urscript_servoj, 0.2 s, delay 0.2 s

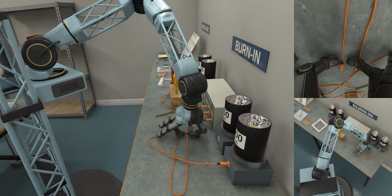R joints 24 65 -45 105 -107 -55 -58, 433 -494 6, 13 18 -98, -59 81 7, 18, tips 0 -22 158, 30 125 157, 0 19 160, -30 124 158. Torso joints 575. Base. Camera -148 -926 547, 58 69 -43, 74 -67 -8
servoj([0.4276, 1.1290, -0.7873, 1.8311, -1.8674, -0.9686, -1.0109])
rq_move(225)
set_thumb([0.000, -0.022, 0.158])
set_index([0.030, 0.125, 0.157])
set_middle([0.000, 0.019, 0.160])
set_ring([-0.030, 0.124, 0.158])
set_torso([0.575])
set_base([0.000, 0.000, 0.0000])

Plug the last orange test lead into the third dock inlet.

servoj([0.4279, 1.1303, -0.7854, 1.8304, -1.8654, -0.9672, -1.0114])
rq_move(229)
set_thumb([0.000, -0.020, 0.159])
set_index([0.030, 0.124, 0.157])
set_middle([0.000, 0.017, 0.160])
set_ring([-0.030, 0.125, 0.157])
